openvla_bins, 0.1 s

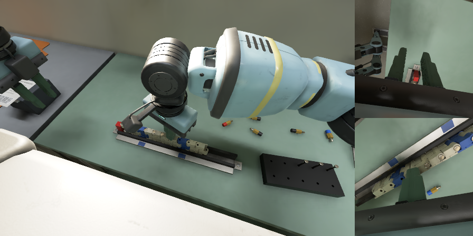R -17 44 411, -1 58 81, -80 -50 35, 0. L -326 -49 376, 0 58 81, 30 -78 55, 26. Base. Head 17 54. Camera 433, 0 -58 -81

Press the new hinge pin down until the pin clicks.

128 128 128 128 128 128 0 128 128 128 128 128 128 61 128 128 128 128 128
